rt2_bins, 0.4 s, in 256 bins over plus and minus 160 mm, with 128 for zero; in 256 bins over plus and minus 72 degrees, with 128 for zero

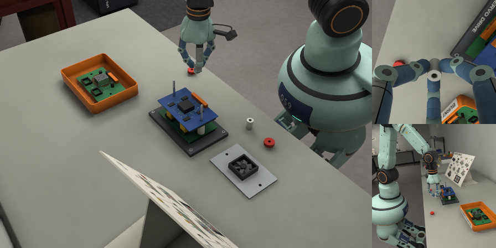R 310 -122 98, 0 -1 -100, 99 13 0, 13, tips 0 -14 146, 14 8 146, -11 6 146. Base. Camera 751 629 732, -34 -63 -70, -88 48 0

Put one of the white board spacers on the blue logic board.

0 179 154 166 128 128 128 254 128 128 128 128 128 128 128 128 128 128 128 128
